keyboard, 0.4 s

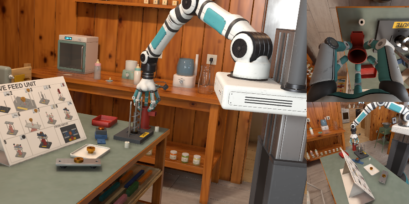R -4 457 1911, 0 100 -1, -96 0 -27, 56, tips 0 -37 145, 34 -11 145, 21 29 146, -21 30 146, -35 -11 146. Camera 565, 2 22 98, 100 -8 0

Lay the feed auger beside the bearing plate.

> d1 r5 w1 z3 thumb 0 -1 2 index 1 -1 1 middle 1 1 1 little -1 0 2
